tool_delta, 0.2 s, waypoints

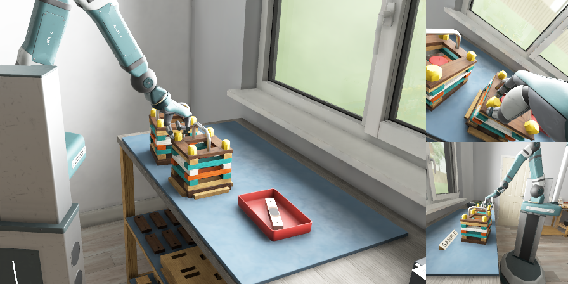R -98 540 1355, -4 99 14, 94 -1 35, 10, tips 14 29 124, 15 64 124, 6 43 70. Base. Camera 714, 1 38 92, 100 -3 0

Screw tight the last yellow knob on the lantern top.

R499500498495518524501t500497500i501502500m500500502 B500500500
